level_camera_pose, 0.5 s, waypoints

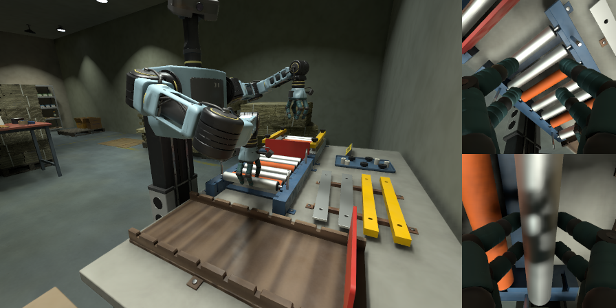R 61 318 727, 0 100 0, -50 0 -86, 29, tips 19 -22 130, 19 23 130, -19 23 130, -19 -22 130. L 319 119 1030, 0 100 0, 37 0 -93, 40, tips 19 28 131, 19 -28 131, -19 -28 131, -19 27 131. Base. Camera 379, -1 28 96, 100 3 0
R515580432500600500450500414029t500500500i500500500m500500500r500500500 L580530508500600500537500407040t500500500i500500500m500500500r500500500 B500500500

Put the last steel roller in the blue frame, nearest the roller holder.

R515585432500600500450500414014t500514495i500476489m500476489r500523490 Lt500500501
